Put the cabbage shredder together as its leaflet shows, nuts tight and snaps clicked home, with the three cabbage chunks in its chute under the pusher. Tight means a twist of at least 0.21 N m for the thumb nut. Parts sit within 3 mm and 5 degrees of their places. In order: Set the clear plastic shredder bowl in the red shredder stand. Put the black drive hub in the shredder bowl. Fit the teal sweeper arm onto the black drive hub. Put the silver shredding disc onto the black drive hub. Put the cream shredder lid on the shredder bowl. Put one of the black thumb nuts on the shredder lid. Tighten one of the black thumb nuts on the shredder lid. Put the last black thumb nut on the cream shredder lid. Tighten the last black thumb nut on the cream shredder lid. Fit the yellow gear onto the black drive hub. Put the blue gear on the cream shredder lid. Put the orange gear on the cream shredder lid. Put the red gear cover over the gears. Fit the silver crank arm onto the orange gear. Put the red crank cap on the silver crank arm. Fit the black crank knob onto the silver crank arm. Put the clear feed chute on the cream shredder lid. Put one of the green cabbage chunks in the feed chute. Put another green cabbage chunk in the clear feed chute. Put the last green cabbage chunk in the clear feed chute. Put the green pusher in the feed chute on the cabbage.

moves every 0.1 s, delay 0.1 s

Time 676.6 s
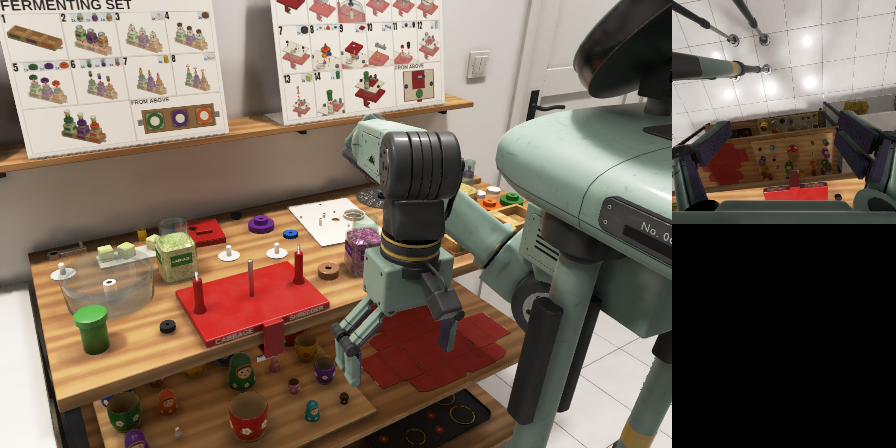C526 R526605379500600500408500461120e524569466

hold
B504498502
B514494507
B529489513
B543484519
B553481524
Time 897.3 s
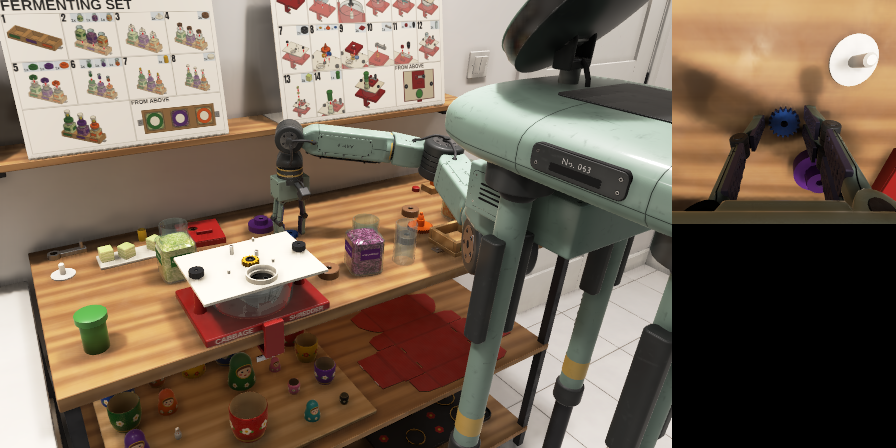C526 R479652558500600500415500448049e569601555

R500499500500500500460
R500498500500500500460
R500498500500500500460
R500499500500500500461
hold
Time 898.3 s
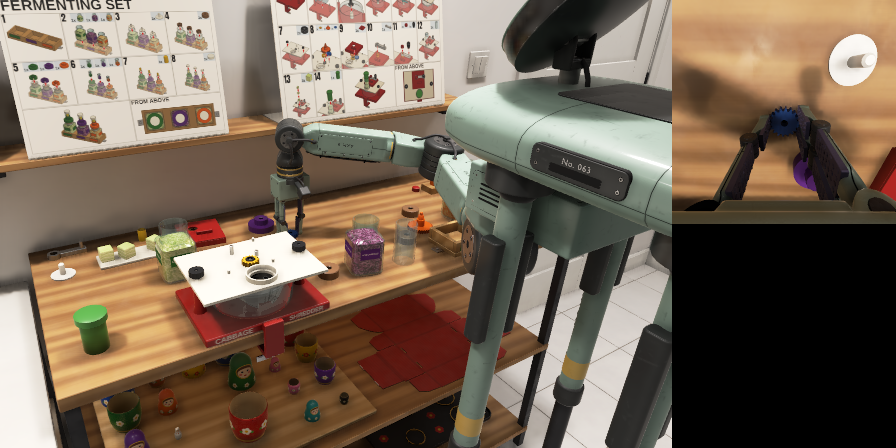C526 R479652558500600500415500448033e569601555

R497467483500506500500
R495466469500510499500
R494469460500513499500e490470492
R493470454500515500500e488466490
R493473453499515500500
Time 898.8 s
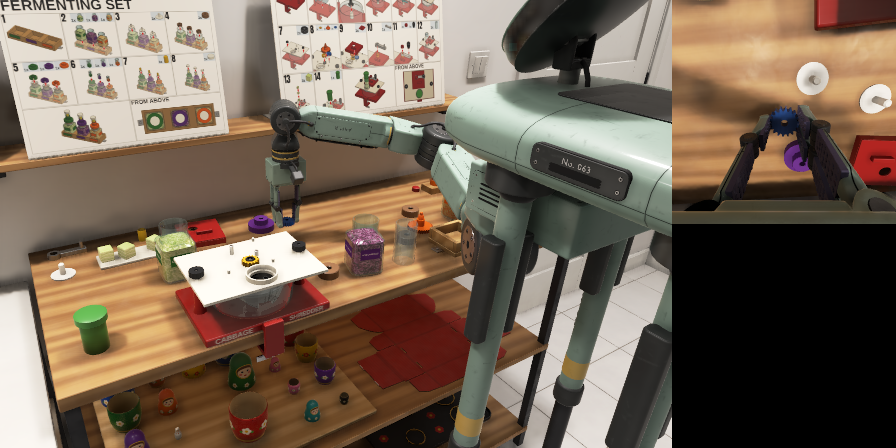C526 R477636544501600501407501462033e565587551

R493475452499515500500
R493477451499516499500
R493479450499516499500e479486489
R492483450499517500500e478489489
R492486448500518500500e478487487
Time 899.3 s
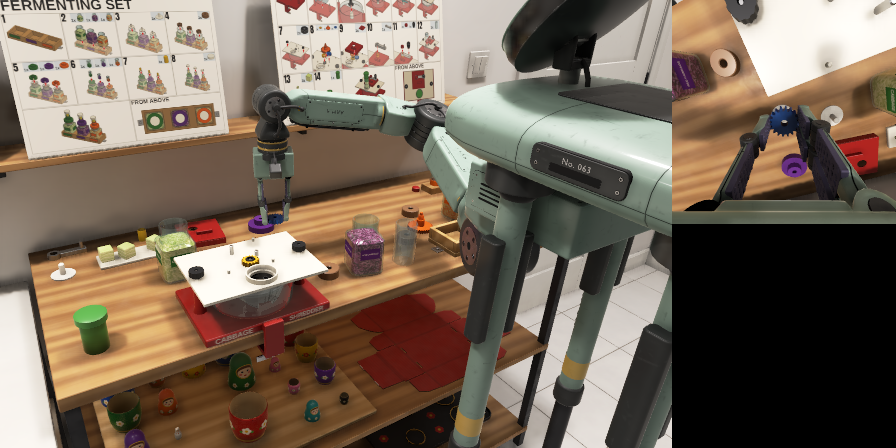C526 R473623519501600500401501489033e555579546

R492491447500518500500
R493497447500517500500
R494506455500515501500e478495488
R495511463500513501500e481502492
R497509480499508500500
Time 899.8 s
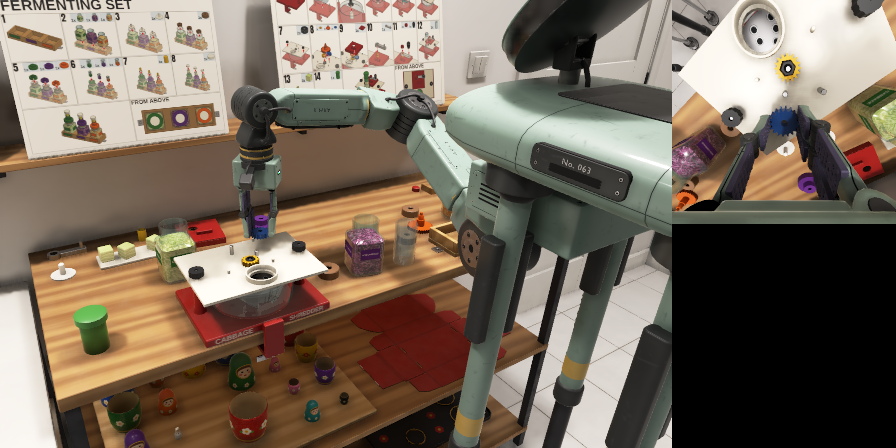C526 R468622494501600501402500519033e544574540

R498505492
hold
hold
hold
R501502501
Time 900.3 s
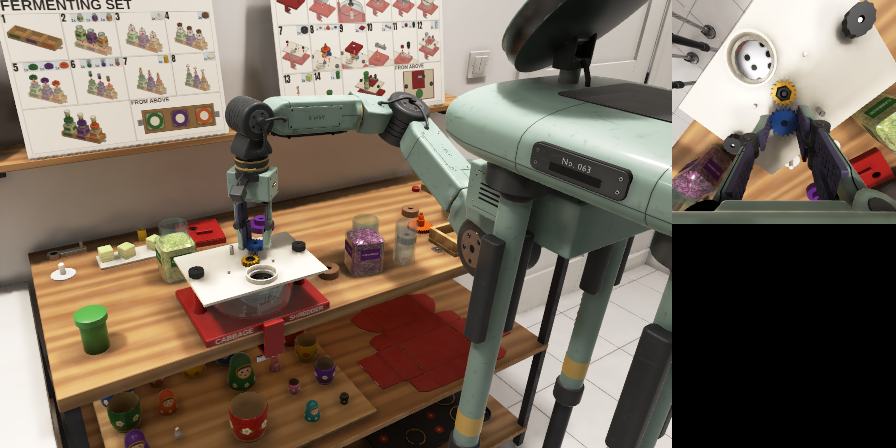C526 R468624490501600500403501524033e542575539

R501504501
R500504501
R500504500
R500504500
R500504500
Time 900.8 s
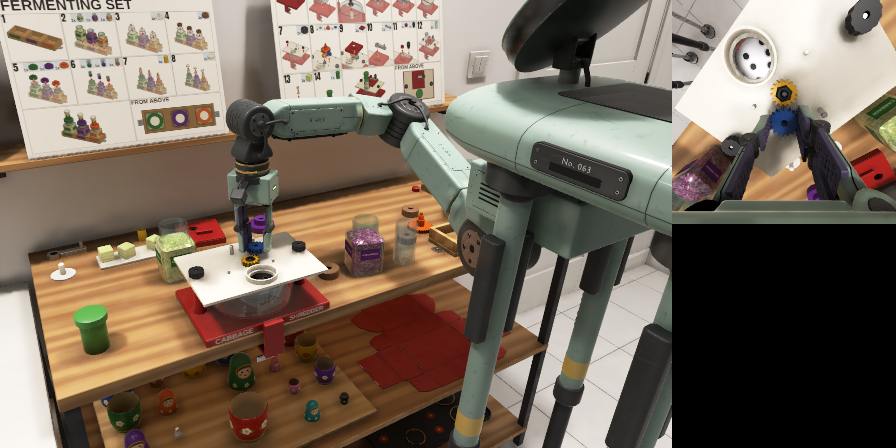C526 R468626490501600500403501524033e543575540

R500504500
R500505500
R500506500
R500506500
hold
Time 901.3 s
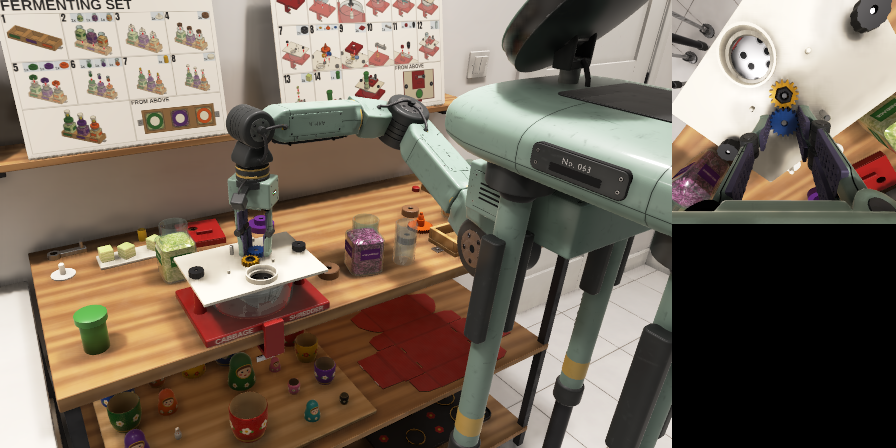C526 R468628490501600500403501524033e542576540

hold
R500500500500500500511
hold
hold
hold
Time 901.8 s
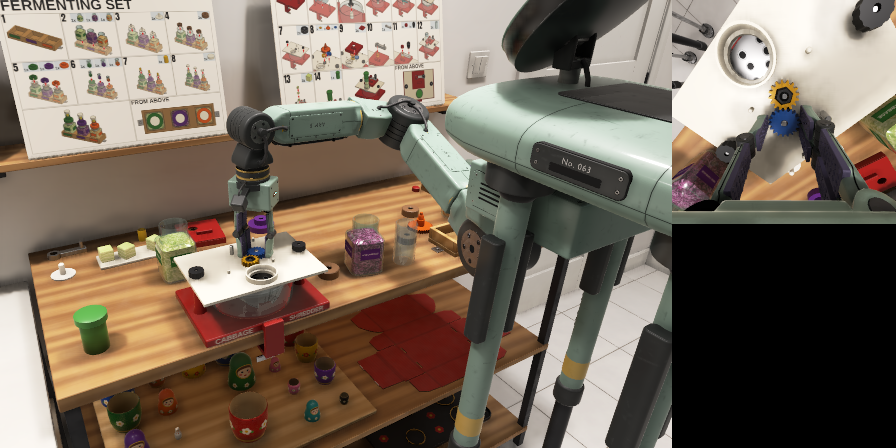C526 R468629490501600500403501524044e542577540

hold
hold
R500488500
R501477501
R505473504500501501500
R512478511500503501500
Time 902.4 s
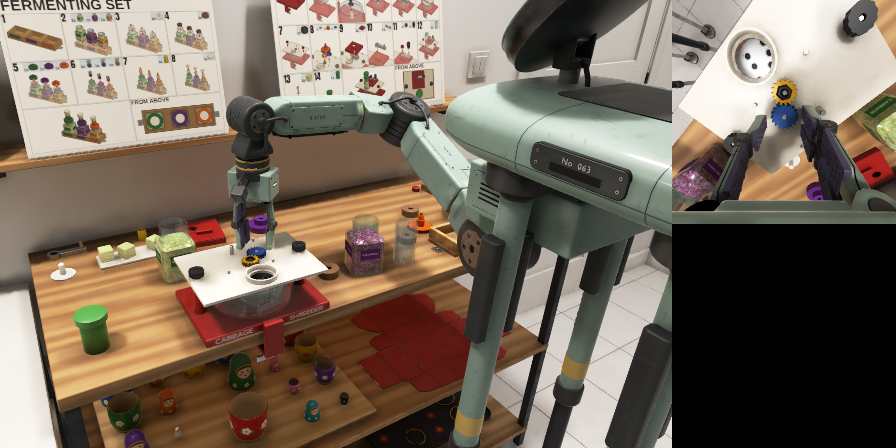C526 R469621491500600500403500524044e544573539

R524484522500504500500
R535490533499505500500
R542494538499506500500
R543496540499507500500
R542498539499506500500
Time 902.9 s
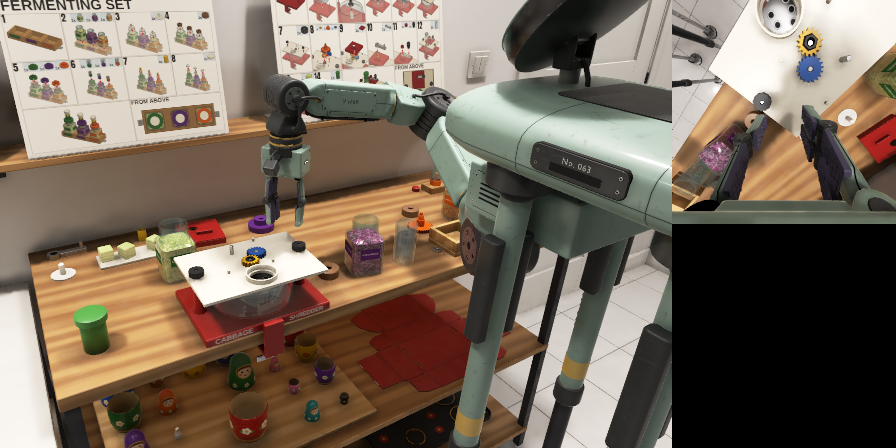C526 R486616506499600499406499533044e566573547

R544499540498506500500
R544500540498507500500
R542500540499507500500
R542501539499506499500
R543503539499506499500e553507494
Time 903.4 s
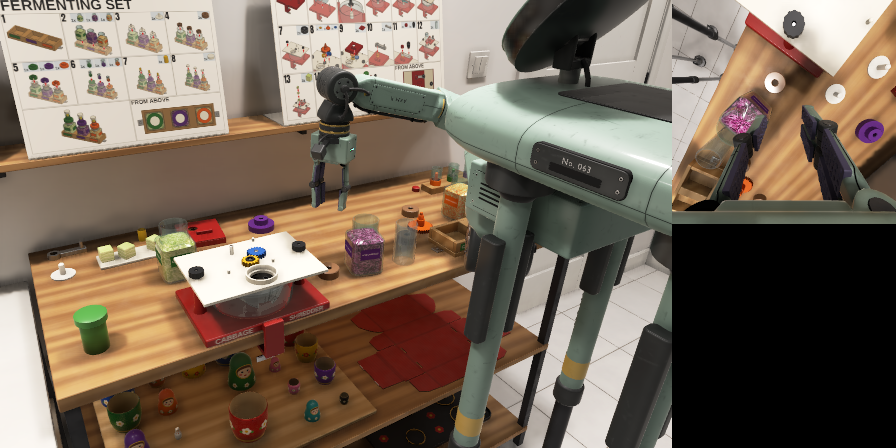C526 R509616526497600496410499544044e594581549

R543507540499507500500e556502488
R543510539499507500500e552506487
R542513537499506500500e549506484
R542516537499506500500e546502480
R542517537500507500500e542507481
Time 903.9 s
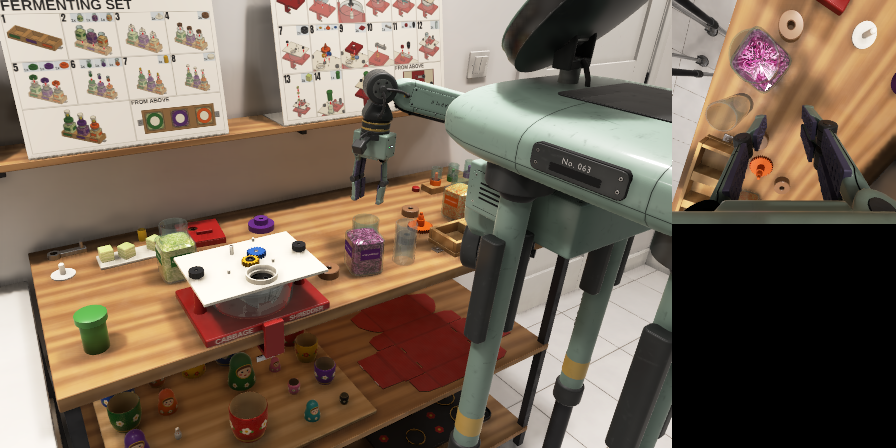C526 R531621545496600494416499554044e621583541

R541517536500507500500e537515484
R541519537499507500500e533510482
R541520537499507500500e531502479
R541520536499507500500e527504481
R540519534499506500500
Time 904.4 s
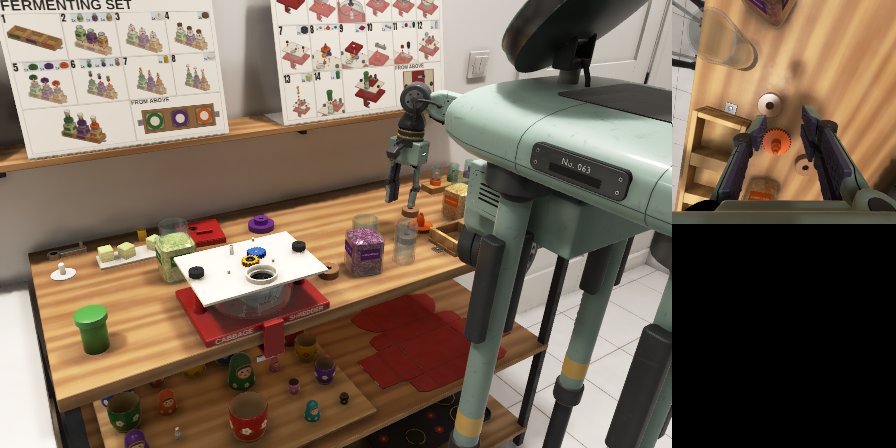C526 R553631563494600493423500564044e638588531

R536518532500506500500
R531515527500505500500
R518508515
R507503506
hold
